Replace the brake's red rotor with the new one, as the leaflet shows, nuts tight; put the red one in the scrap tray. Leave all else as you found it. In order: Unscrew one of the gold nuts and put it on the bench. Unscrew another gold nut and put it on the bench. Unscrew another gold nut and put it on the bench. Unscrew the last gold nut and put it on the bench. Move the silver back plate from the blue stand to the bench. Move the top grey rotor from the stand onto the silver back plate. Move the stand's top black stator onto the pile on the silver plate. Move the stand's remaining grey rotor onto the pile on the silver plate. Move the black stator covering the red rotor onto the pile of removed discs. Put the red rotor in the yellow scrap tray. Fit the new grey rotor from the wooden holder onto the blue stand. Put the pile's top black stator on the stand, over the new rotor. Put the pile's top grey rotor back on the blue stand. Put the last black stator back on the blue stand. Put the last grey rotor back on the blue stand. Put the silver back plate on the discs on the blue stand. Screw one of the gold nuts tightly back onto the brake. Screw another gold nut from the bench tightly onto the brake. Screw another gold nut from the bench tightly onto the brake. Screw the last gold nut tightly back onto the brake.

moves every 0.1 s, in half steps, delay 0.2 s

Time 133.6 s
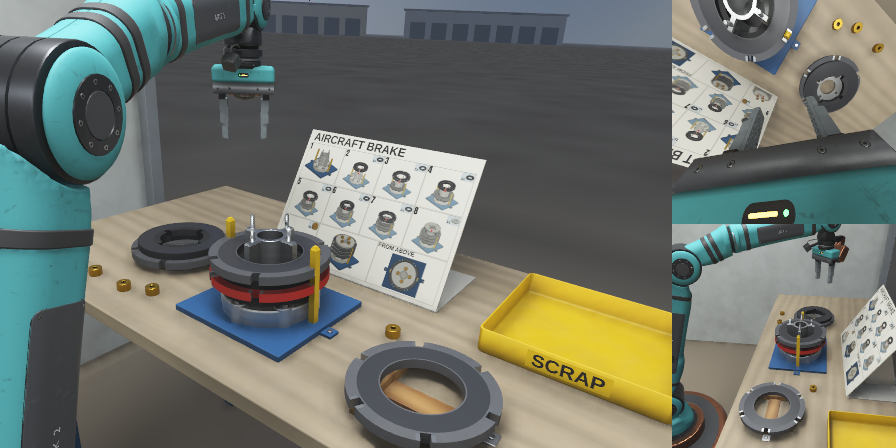C521 R464551493500600500401500486060

R602510401
R598528402
R591546408
R580570418
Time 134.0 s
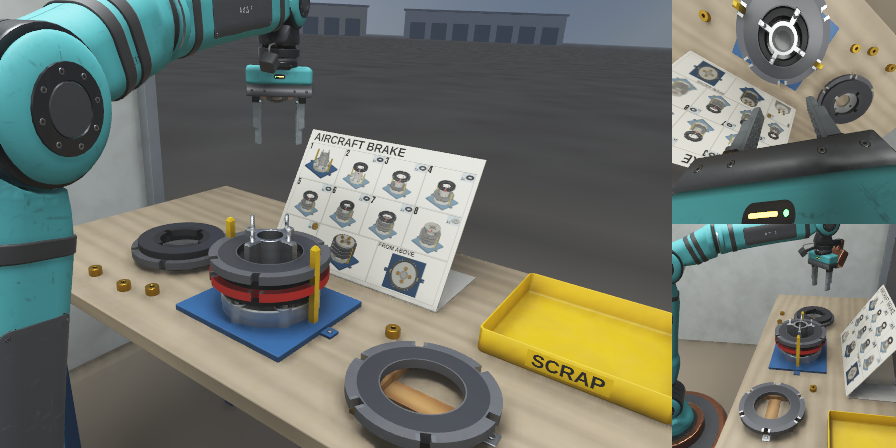C521 R482551476500600500401500486060

R565596434
R547610454
R528614472
R512606485
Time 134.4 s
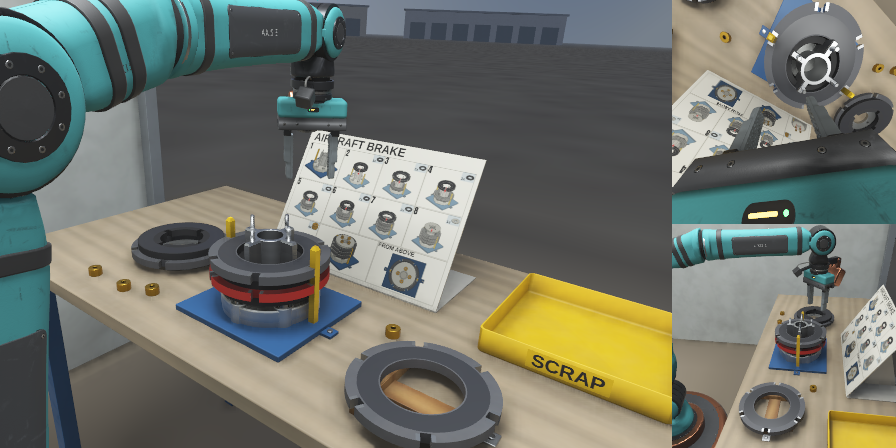C521 R494561464500600500401500486060

R503594494
R498584498
R498578498
R498570498
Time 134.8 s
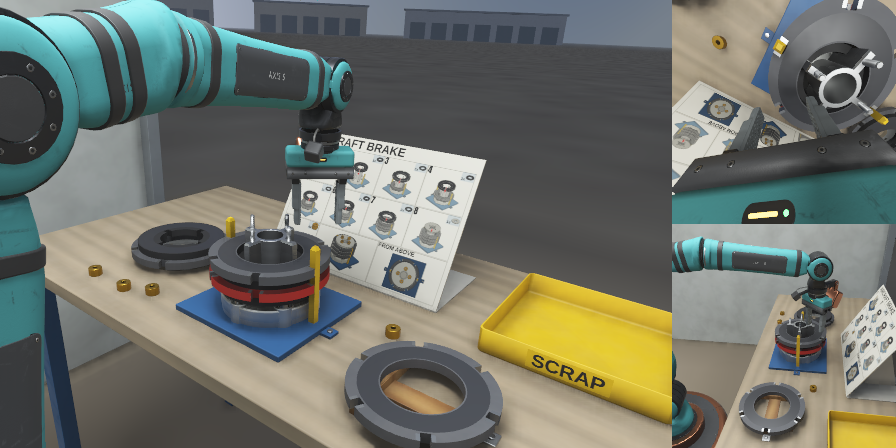C521 R498582461500600500401500487060

R498556498
R498536500
R498518498
hold
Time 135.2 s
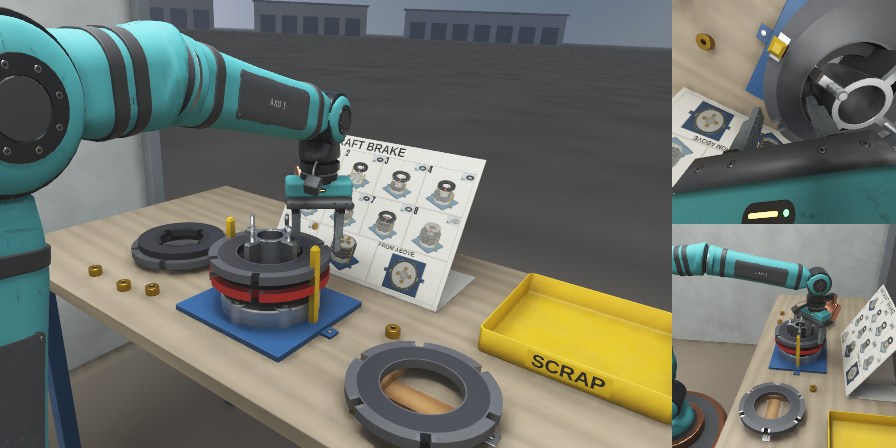C521 R498595461500600500401500487060

hold
hold
R498496500500500500460
R498496500500500500460
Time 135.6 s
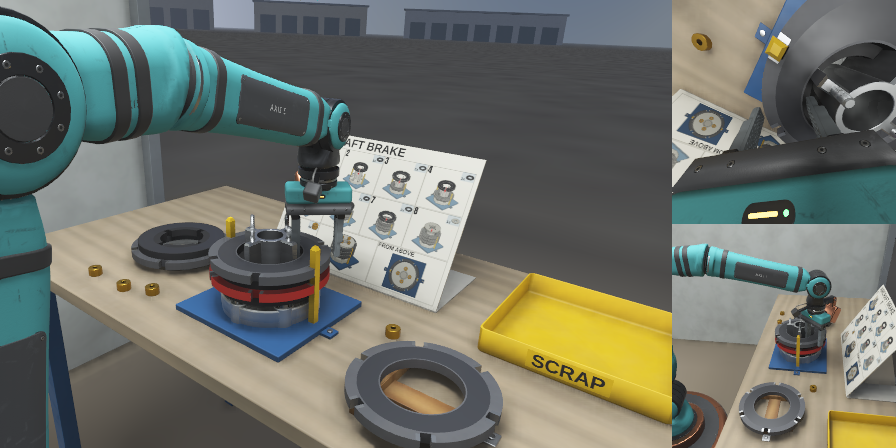C521 R498596460500600500401500486060

R498496500500500500460
R498496498500500500490
R498496498500500500490
R498486498500500500490
R498474498
R498458498
